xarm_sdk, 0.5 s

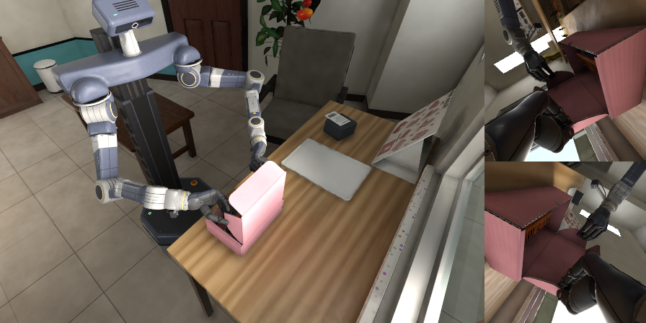R 685 -123 950, 97 8 -21, -8 100 0, 0, tips 16 32 123, 21 43 123, 3 44 123, -12 47 122, -27 49 109. L 673 104 952, 98 -5 -20, 5 100 1, 0, tips 16 -32 123, 21 -43 123, 5 -44 123, -12 -45 121, -27 -49 109. Base. Camera 1030 -390 1621, -51 50 -70, 71 70 -2
right.set_servo_cartesian([685.3, -122.6, 950.3, 179.7, 77.9, -175.6])
right.set_gripper_position(0)
right.move_thumb(15.6, 31.7, 122.7)
right.move_index(20.6, 43.3, 123.1)
right.move_middle(3.4, 44.2, 123.3)
right.move_ring(-12.3, 46.9, 122.0)
right.move_little(-27.3, 49.3, 109.0)
left.set_servo_cartesian([673.1, 104.1, 951.7, 178.3, 78.2, 175.5])
left.set_gripper_position(0)
left.move_thumb(15.8, -31.6, 122.9)
left.move_index(20.6, -43.2, 123.1)
left.move_middle(4.7, -44.1, 123.3)
left.move_ring(-11.9, -45.1, 121.1)
left.move_little(-27.4, -48.6, 109.0)
base.move(0.0, 0.0, 0.0)

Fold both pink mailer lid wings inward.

right.set_servo_cartesian([684.5, -115.0, 950.8, 179.6, 77.8, -172.4])
right.move_thumb(20.0, 64.3, 107.3)
right.move_index(17.3, 24.7, 112.0)
right.move_middle(5.6, 36.1, 118.7)
right.move_ring(-12.3, 47.7, 122.0)
right.move_little(-27.4, 50.1, 109.0)
left.set_servo_cartesian([673.4, 86.5, 951.0, 177.9, 78.1, 178.2])
left.move_thumb(19.4, -64.6, 107.8)
left.move_index(17.5, -23.5, 111.2)
left.move_middle(5.2, -32.5, 115.5)
left.move_ring(-11.4, -42.9, 120.0)
left.move_little(-27.3, -48.5, 109.0)
